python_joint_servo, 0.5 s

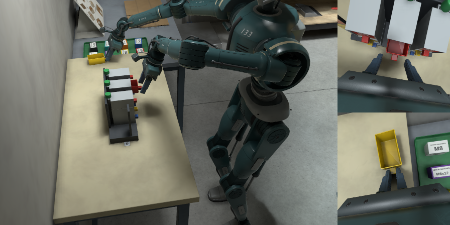R joints 69 49 -89 39 -75 42 -24, 633 -511 897, 50 5 -86, 11 -99 0, 15. L joints 105 -1 -115 88 81 -65 -87, 492 -69 1019, 41 0 -91, -1 -100 0, 61. Torso joints 478. Base. Camera 584 1057 1875, -13 -73 -67, -98 18 0
right.servo_j([1.211, 0.851, -1.549, 0.673, -1.305, 0.735, -0.421])
right.gripper.move(0.015)
left.servo_j([1.832, -0.023, -2.005, 1.534, 1.415, -1.136, -1.522])
left.gripper.move(0.061)
torso.move(0.478)
base.move(0.000, 0.000, 0.000)

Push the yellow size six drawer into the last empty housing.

right.servo_j([1.211, 0.851, -1.548, 0.672, -1.304, 0.736, -0.422])
right.gripper.move(0.007)
left.servo_j([1.845, -0.031, -2.020, 1.569, 1.374, -1.132, -1.462])
left.gripper.move(0.022)
